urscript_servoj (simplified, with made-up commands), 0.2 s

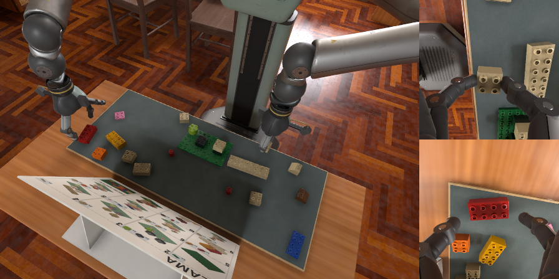R joints 99 32 -125 67 -64 18 -69, 639 -326 65, 0 0 -100, -97 -26 0, 77, tips 0 -48 145, 23 100 131, 0 47 147, -23 101 131. L joints 95 46 -113 122 -71 -8 -21, 422 213 61, 1 0 -100, 100 -8 1, 25, tips 0 22 144, 23 -93 137, 0 -20 146, -23 -95 135. Torso joints 673. Base. Camera 922 233 688, -55 -23 -80, -45 89 5
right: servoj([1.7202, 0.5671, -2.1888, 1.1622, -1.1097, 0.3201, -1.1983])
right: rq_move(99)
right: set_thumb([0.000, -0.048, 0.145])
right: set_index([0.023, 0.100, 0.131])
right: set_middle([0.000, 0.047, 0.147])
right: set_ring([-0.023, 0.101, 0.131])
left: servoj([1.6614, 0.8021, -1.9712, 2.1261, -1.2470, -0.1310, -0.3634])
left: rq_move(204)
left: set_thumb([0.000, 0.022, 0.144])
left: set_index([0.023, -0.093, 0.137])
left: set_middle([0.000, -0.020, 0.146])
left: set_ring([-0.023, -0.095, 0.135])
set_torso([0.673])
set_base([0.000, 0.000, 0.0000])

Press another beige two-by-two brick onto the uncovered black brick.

right: servoj([1.7175, 0.5664, -2.1892, 1.1597, -1.1076, 0.3203, -1.1991])
right: rq_move(98)
right: set_thumb([0.000, -0.049, 0.145])
right: set_index([0.023, 0.103, 0.129])
right: set_ring([-0.023, 0.103, 0.128])
left: servoj([1.7034, 0.6627, -1.9552, 2.0788, -1.2523, -0.0638, -0.2473])
left: rq_move(234)
left: set_thumb([0.000, 0.001, 0.136])
left: set_index([0.023, -0.087, 0.141])
left: set_middle([0.000, 0.012, 0.130])
left: set_ring([-0.023, -0.088, 0.140])
set_torso([0.674])
set_base([0.000, 0.000, 0.0003])
